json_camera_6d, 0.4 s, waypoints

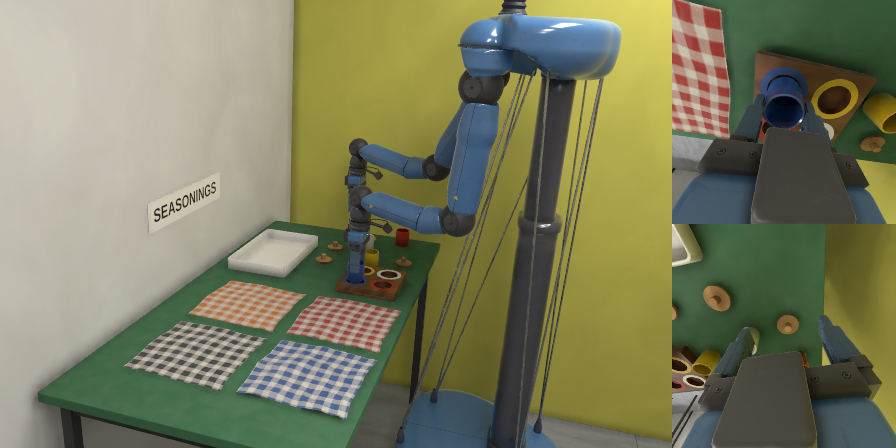R 77 -72 2378, -4 95 31, 29 -29 91, 94. L 67 131 1950, -5 95 31, 29 -29 91, 53. Base. Camera 1614, 4 -95 -31
{"right": {"position": [0.077, -0.072, 2.378], "rotation": [-0.955, -0.129, 0.268, 0.295, -0.289, 0.911], "gripper": 0.094}, "left": {"position": [0.067, 0.131, 1.950], "rotation": [-0.957, -0.132, 0.258, 0.287, -0.289, 0.914], "gripper": 0.053}, "base": [0.000, 0.000, 0.000]}

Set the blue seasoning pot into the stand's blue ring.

{"right": {"position": [0.077, -0.072, 2.378], "rotation": [-0.955, -0.129, 0.268, 0.295, -0.289, 0.911], "gripper": 0.094}, "left": {"position": [0.067, 0.144, 1.953], "rotation": [-0.957, -0.132, 0.258, 0.286, -0.289, 0.914], "gripper": 0.047}, "base": [0.000, 0.000, 0.000]}
